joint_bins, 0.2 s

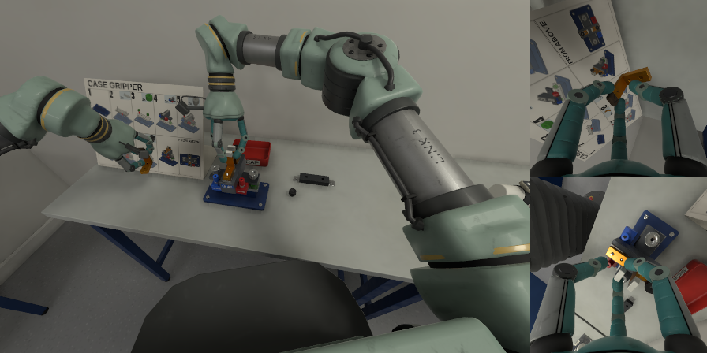R joints 108 1 -102 57 -92 121 -147, 503 29 182, -34 6 -94, 89 -31 -34, 28, tips 0 -26 147, 16 9 149, -19 10 149. L joints 95 55 -86 110 -136 91 -155, 583 278 148, 52 -5 -85, -85 8 -53, 24, tips 0 26 147, 16 -7 148, -16 -7 148. Torso joints 318. Base. Camera 106 -10 503, 68 -10 -72, -15 -99 0

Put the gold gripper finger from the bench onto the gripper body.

136 128 127 125 129 136 129 58 128 130 128 128 128 128 128 128 128 128 128 128 128 128 128 128 18 128 128 128 128 128 128 128 128 128 128 128 128 128
